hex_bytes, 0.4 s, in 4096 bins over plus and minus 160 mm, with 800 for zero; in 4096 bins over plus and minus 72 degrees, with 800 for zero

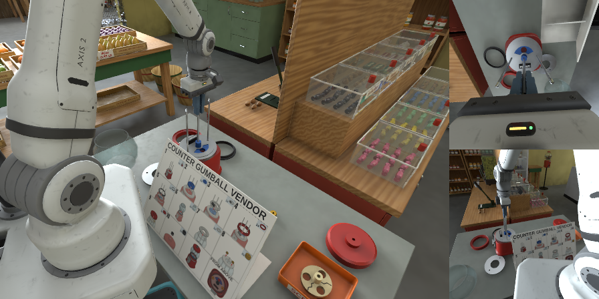R -79 410 721, -6 100 6, -69 0 -72, 8. Base. Camera 722, 1 63 78, 100 -2 0

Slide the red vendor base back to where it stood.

7777FF79F80683B802FFC800800800
